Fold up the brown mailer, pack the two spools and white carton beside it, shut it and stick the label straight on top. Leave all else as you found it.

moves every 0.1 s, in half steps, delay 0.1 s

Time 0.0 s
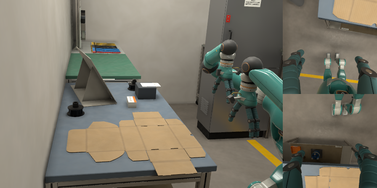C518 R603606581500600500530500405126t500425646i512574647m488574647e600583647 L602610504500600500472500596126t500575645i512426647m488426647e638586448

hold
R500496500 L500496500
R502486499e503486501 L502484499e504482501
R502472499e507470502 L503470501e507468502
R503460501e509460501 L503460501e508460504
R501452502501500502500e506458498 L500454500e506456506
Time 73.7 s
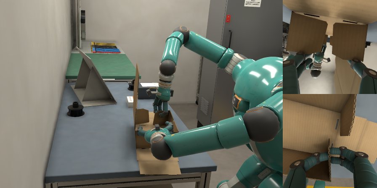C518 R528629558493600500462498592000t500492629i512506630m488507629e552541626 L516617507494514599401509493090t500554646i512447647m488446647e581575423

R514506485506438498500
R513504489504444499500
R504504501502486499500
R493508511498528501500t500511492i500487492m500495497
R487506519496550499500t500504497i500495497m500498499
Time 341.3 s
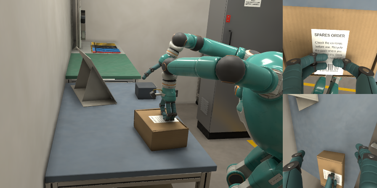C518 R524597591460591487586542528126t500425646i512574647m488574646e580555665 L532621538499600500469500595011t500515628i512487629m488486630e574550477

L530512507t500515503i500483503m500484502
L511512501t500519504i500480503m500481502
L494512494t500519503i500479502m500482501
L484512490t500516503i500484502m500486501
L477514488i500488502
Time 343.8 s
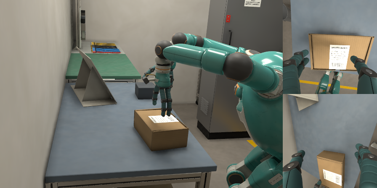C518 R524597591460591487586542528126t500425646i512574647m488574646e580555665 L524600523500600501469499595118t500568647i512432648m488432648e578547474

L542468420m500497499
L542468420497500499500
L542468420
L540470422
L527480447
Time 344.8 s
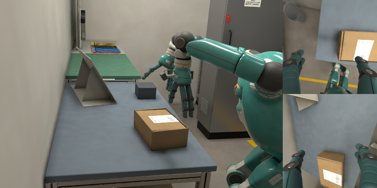C518 R524597591460591487586542528126t500425646i512574647m488574646e580555665 L538590496500600500470500595126t500575645i512426647m488426646e600551459

hold
hold
hold
hold
hold
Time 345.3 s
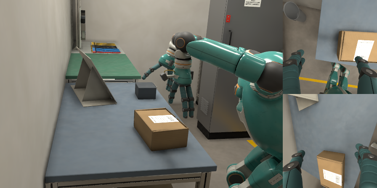C518 R524597591460591487586542528126t500425646i512574647m488574646e580555665 L538590496500600500469500595126t500575645i512426647m488426646e600551459

hold
hold
hold
hold
hold
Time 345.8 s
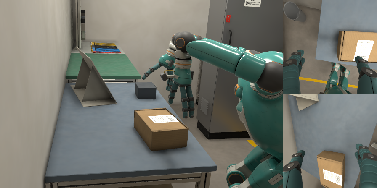C518 R524597591460591487586542528126t500425646i512574647m488574646e580555665 L538590496500600500469500595126t500575645i512426647m488426646e600551459

done
